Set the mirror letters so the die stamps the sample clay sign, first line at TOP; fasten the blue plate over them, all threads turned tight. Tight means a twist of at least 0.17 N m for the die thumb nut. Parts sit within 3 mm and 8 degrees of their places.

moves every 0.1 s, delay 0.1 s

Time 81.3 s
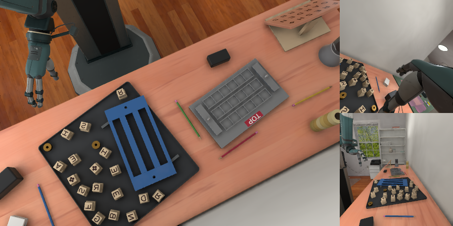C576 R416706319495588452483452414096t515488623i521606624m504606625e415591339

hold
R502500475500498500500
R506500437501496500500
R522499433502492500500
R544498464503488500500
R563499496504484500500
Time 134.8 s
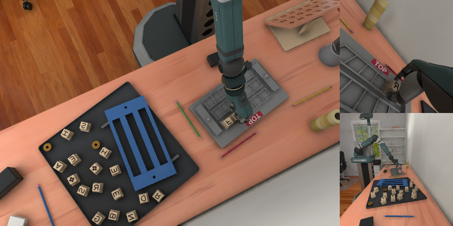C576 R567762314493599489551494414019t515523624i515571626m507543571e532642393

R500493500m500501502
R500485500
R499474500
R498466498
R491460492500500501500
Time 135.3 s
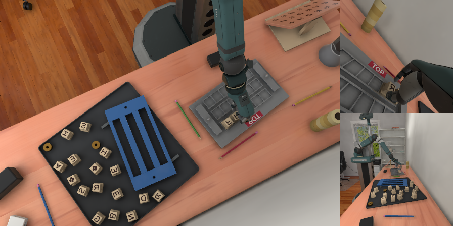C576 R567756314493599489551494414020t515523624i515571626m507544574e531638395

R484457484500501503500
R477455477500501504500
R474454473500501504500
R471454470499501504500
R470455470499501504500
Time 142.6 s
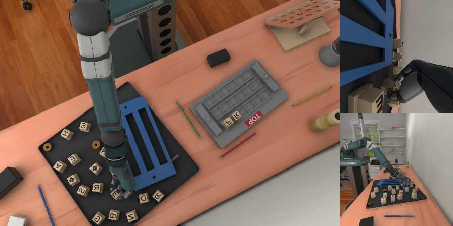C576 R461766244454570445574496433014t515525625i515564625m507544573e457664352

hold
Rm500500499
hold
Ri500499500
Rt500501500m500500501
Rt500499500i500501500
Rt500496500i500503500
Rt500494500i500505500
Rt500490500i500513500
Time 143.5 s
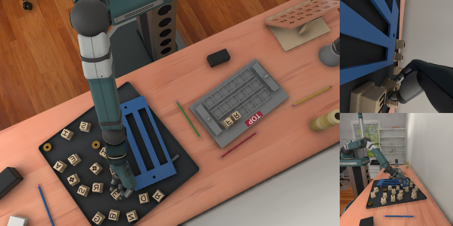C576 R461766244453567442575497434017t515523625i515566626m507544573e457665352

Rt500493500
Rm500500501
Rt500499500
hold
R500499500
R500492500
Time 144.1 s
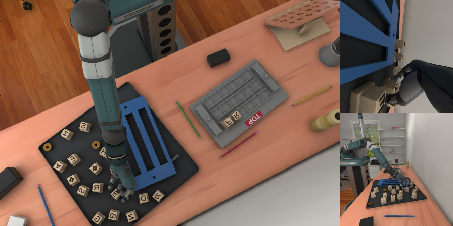C576 R461766244453567442575497434031t515515625i515578626m507544574e457665352

R500486500501501498500
R499484499507506492500
R499486497514512485500
R498490495519519478500
R498493495520525474500
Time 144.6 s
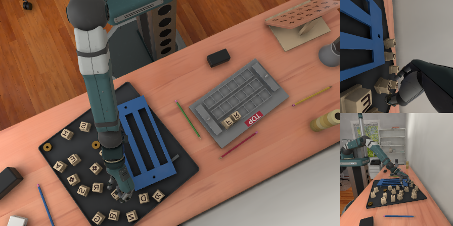C576 R461760244458580457567495426031t515515625i515578626m507544574e456660353

R497496496518530471500
R496498497514533471500
R495499498509535471500
R495499498505537471500
R495500500501537471500
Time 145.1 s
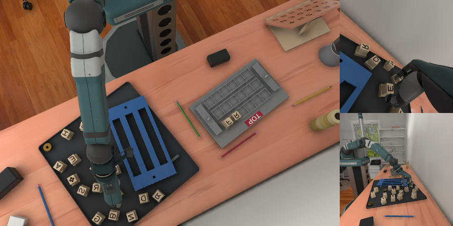C576 R461760244493600494515495401031t515515625i515578626m507544574e453665352

R495500501497537470500
R495501503493535470500
R495502504489533470500
R496502505486528472500
R497503505485523475500
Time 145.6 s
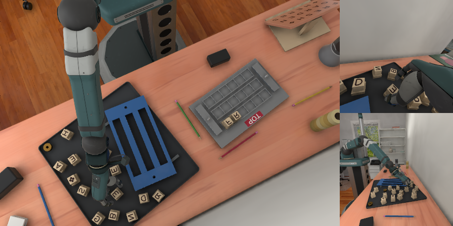C576 R460760244537590475452495412031t515515625i515578626m507544574e451661352

R498502503488516481500
R498502502491510487500
hold
R500500501498501498500
hold
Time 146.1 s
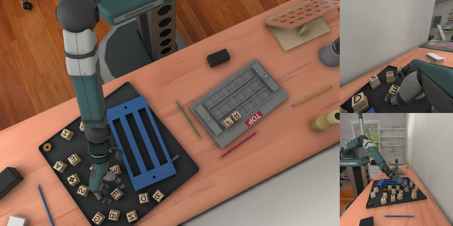C576 R460760244550573453434497425031t515515625i515578626m507544574e450661352

R500500500500500500500
Rt500506500i500495500
R499502500498501498500
R498504501496503496500t500507500i500494500
R497508501495504494500t500506500i500494500
R497510501494504494500t500506500i500494500
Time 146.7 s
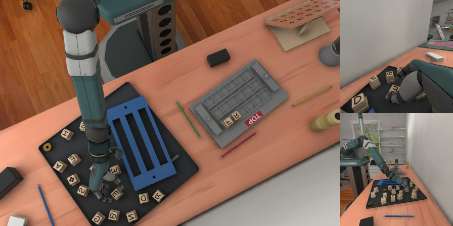C576 R460761244551570450433496426023t515521625i515573626m507544574e450662352

R498512500496503495500t500506500i500494500
R499512500t500506500i500494500
R499507500t500506500i500494500
Rt500502499i500498499
Rt500502499i500498499m499499499
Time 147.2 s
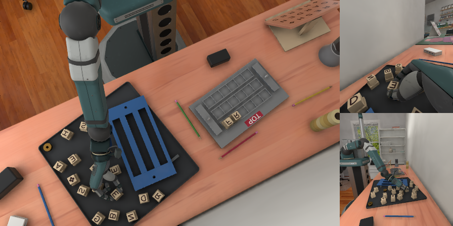C576 R459765244553564444430497429012t515528625i515566626m507544574e450667351

R500501500
R500501500502498503500m500500498
R501500499506496507500
R501499498511492513500
R502498497514488517500
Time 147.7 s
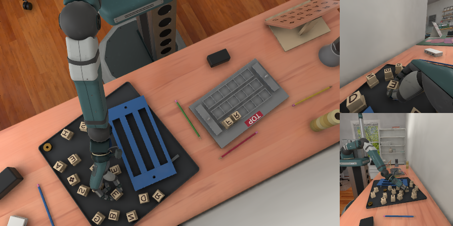C576 R459766244552568448432496427012t516528625i515566625m506544573e450667351

R502497496516483521500
R503497496516479524500
R503497496513476525500
R504498497510474524500
R504499497508472524500
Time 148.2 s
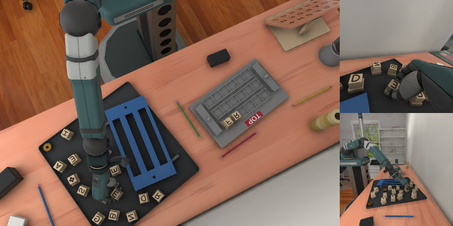C576 R459766243532593482459496409012t516528625i515566625m507544572e450666351

R504499498505471524500
R504500499502470524500
R504500501500470523500
R504500501498472521500
R504501501496476519500
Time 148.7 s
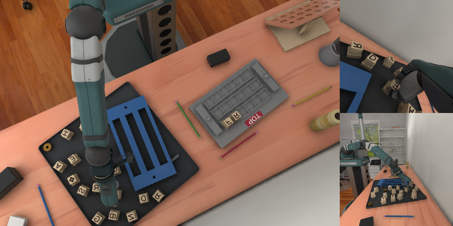C576 R460766243495600496510497401012t515528625i515566625m507544572e453671351

R503501501496482514500
R502500502497488509500
R501500501498494505500
R500499501
R500493500
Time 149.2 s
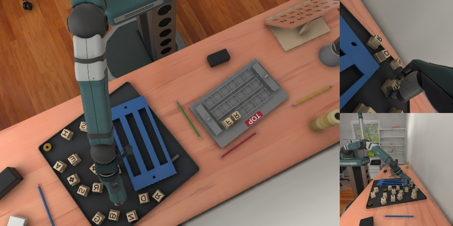C576 R460766243475596486539497408012t515527625i515566625m507544572e454669351

R500484500
R500472500
R501464501
R508460505501500499500
R517460510501499499500
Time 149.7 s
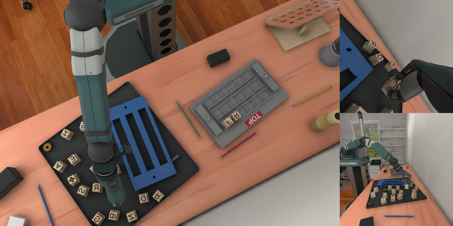C576 R460756243475596486539496408013t515527625i515566625m507544572e454661352

R526459516502498499500
R533459519502497498500
R539459522503497498500
R543460525503496498500
R545461526503496498500
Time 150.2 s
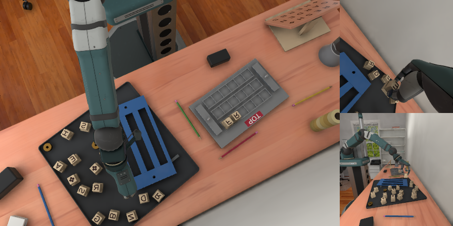C576 R474736251479597488543498410013t515527625i515566625m507544572e459643360

R545462526503496498500
R541465523503496498500
R536470520503497498500
R528478515502498499500
R519485510502498499500
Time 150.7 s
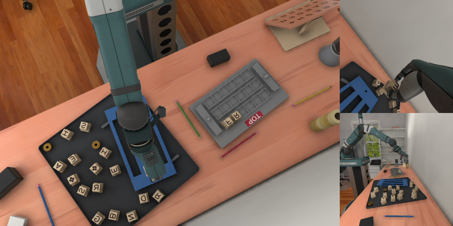C576 R495717264483598490549500413012t515527625i515566625m507544572e466630370

R510492505
hold
hold
hold
B496500500
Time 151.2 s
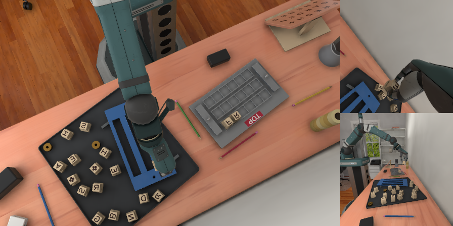C576 R500713266484598492550501414012t515527625i515566625m507544572e468628372

B486500500
R501500501 B472500500
B457500501
B446500501
B439500501
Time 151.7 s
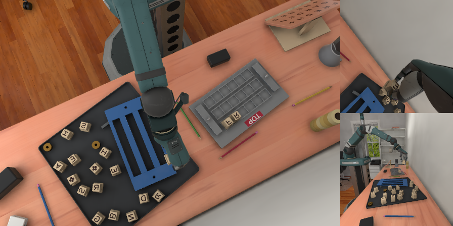C576 R511713272484598492550501414012t515527625i515566625m507544572e477628377

B437500500
B439500500
B446500501
B458500501
B472500500
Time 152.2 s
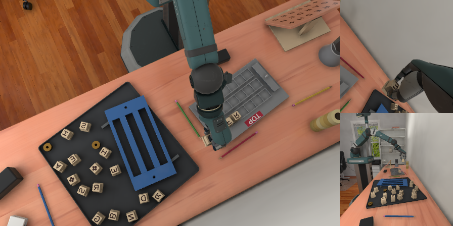C576 R539713286483598492551501414012t515527625i515566625m507544572e504628390

B487500500
hold
hold
hold
hold
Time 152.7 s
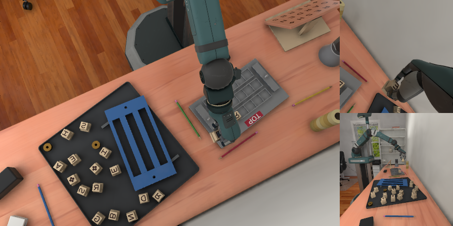C576 R543713288484598492551501414012t515527625i515566625m507544572e511628394

hold
hold
R505504506500499500500
R512510512499498499500t500504499i501496499m500499499
R521518522498496499500m500500498
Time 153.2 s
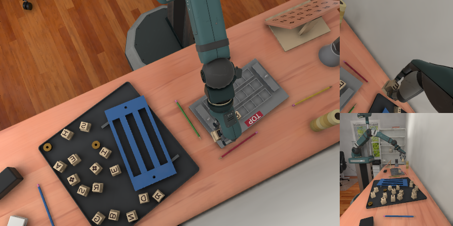C576 R544715289484598492551501414012t515527625i515566625m507544572e511627394

R529524530497494499500
R536530538497493498500m500500498
R539534541497492498500
R540537542497492498500
R539538540497492497500
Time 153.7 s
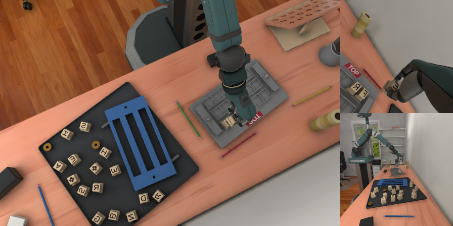C576 R560729306488598485561495421012t515528625i515565625m507544570e517625399

R534538534497493497500
R527538528498494498500
R518540519499496499500
R511541511
R506536505500499499500
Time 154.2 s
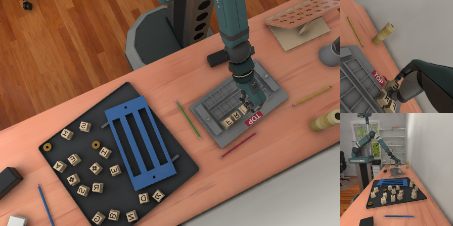C576 R574749319493598480568490427012t515528625i515565625m507544570e526631398

R502526502
R501513501
hold
R500500500
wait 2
R499502499500501499500
